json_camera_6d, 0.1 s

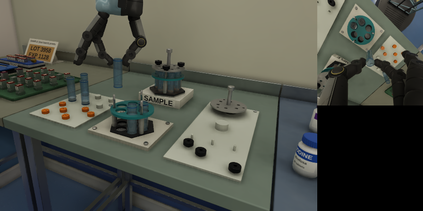R -107 -126 632, -10 93 36, -98 -3 -18, 19, tips 0 -22 176, 30 95 176, 0 20 178, -30 95 176. Camera 295, 4 -93 -37
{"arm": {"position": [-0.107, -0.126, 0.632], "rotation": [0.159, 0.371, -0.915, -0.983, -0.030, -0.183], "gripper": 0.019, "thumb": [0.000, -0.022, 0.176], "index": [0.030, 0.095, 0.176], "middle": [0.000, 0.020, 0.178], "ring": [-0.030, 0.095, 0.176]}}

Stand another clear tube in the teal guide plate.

{"arm": {"position": [-0.078, -0.137, 0.606], "rotation": [0.157, 0.369, -0.916, -0.983, -0.032, -0.181], "gripper": 0.004, "thumb": [0.000, -0.011, 0.172], "index": [0.030, 0.095, 0.176], "middle": [0.000, 0.003, 0.171], "ring": [-0.030, 0.094, 0.177]}}
